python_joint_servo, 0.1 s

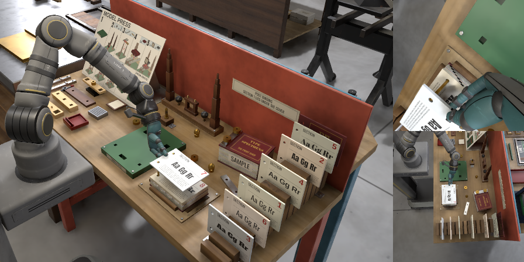R joints -39 40 -54 120 -27 41 -68, 350 -227 975, -18 -98 -7, -5 8 -100, 0, tips 12 33 104, 17 44 105, 1 44 104. Torso joints 593. Base. Camera -235 -948 1765, 56 57 -60, 72 -69 3
arm.servo_j([-0.679, 0.701, -0.934, 2.102, -0.472, 0.717, -1.192])
arm.gripper.move(0.000)
arm.move_thumb(0.012, 0.033, 0.104)
arm.move_index(0.017, 0.044, 0.105)
arm.move_middle(0.001, 0.044, 0.104)
torso.move(0.593)
base.move(0.000, 0.000, 0.000)

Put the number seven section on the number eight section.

arm.servo_j([-0.630, 0.723, -0.888, 2.097, -0.444, 0.677, -1.201])
arm.move_thumb(0.015, 0.066, 0.085)
arm.move_index(0.016, 0.021, 0.092)
arm.move_middle(0.004, 0.034, 0.099)
